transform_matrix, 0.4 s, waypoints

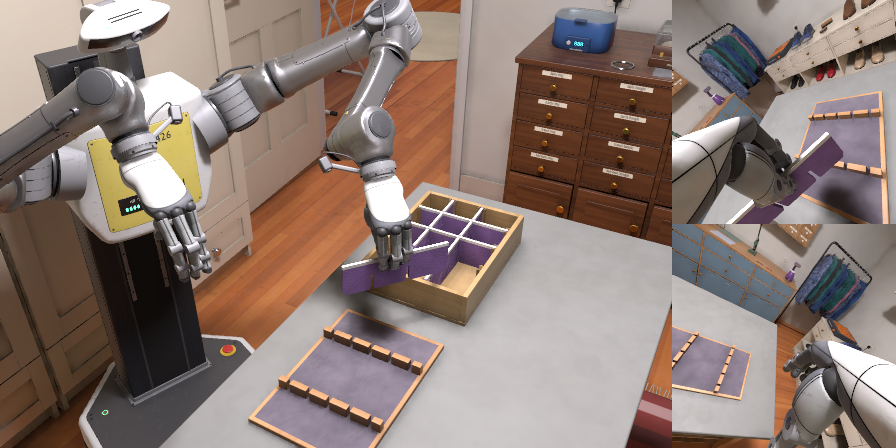R 549 -118 309, 0 0 -100, 100 0 0, 104, tips 9 -10 133, 25 112 135, 7 113 135, -11 113 131. L 623 221 166, 6 4 -100, -93 37 -4, 0, tips 17 -41 134, 25 -58 135, 7 -57 135, -11 -56 131. Base. Camera 1366 -417 893, -68 49 -55, 60 80 -3
right matrix: 0.000 1.000 -0.002 0.549 1.000 0.000 0.000 -0.118 0.000 -0.002 -1.000 0.309; gripper: 0.104; thumb: 0.009 -0.010 0.133; index: 0.025 0.112 0.135; middle: 0.007 0.113 0.135; ring: -0.011 0.113 0.131
left matrix: -0.372 -0.926 0.061 0.623 -0.926 0.375 0.036 0.221 -0.056 -0.043 -0.997 0.166; gripper: 0.000; thumb: 0.017 -0.041 0.134; index: 0.025 -0.058 0.135; middle: 0.007 -0.057 0.135; ring: -0.011 -0.056 0.131
base: 0.000 0.000 0.000

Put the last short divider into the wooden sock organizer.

right matrix: 0.000 1.000 -0.001 0.549 1.000 0.000 -0.002 -0.118 -0.002 -0.001 -1.000 0.309
left matrix: -0.770 -0.632 0.087 0.586 -0.632 0.774 0.027 0.303 -0.084 -0.035 -0.996 0.166; thumb: 0.018 -0.058 0.128; index: 0.023 -0.048 0.131; middle: 0.006 -0.052 0.132; ring: -0.011 -0.054 0.130
base: 0.000 0.000 0.001
